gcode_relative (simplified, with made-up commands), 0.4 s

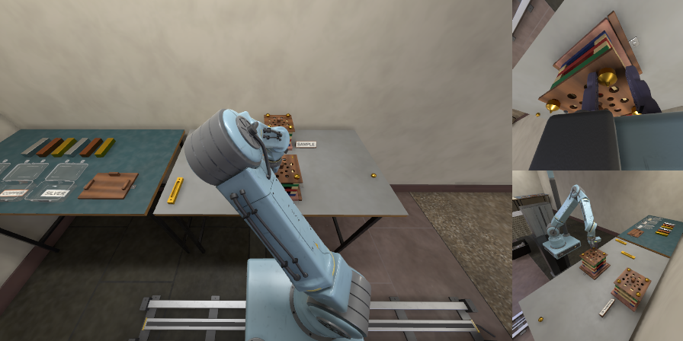R 474 122 158, -1 0 -100, 42 91 0, 37. Base. Camera 18 185 713, 66 0 -75, 0 -100 0

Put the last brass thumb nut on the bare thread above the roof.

G91 G1 X-0.3 Y-1.4 Z0.4 A-0.1 B0.0 C-0.2 S36.9
